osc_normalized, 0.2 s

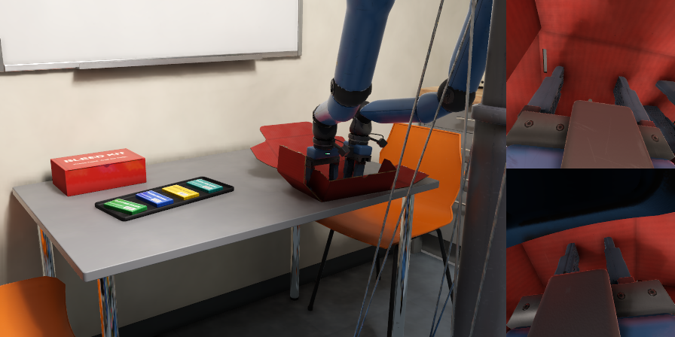R 476 -134 747, 2 14 -99, 99 -14 0, 39. L 502 -26 748, 5 -1 -100, -14 -99 0, 75. Base. Camera -744 1088 1265, 79 -54 -27, -57 -83 0

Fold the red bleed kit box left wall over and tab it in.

[-0.006, -0.025, 0.179, -0.005, 0.006, 0.000, 0.10, 0.004, 0.000, -0.064, 0.000, 0.000, 0.000, -0.59, 0.000, 0.000, 0.000]
